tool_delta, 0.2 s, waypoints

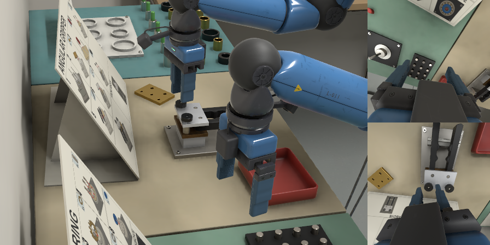R 20 654 1191, 0 100 0, 47 0 -88, 35. L 116 607 788, 0 100 0, -45 0 89, 94. Base. Camera 770, 2 52 85, 100 -4 0

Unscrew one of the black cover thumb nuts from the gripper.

R499499505500500500500 L500500500 B500500500
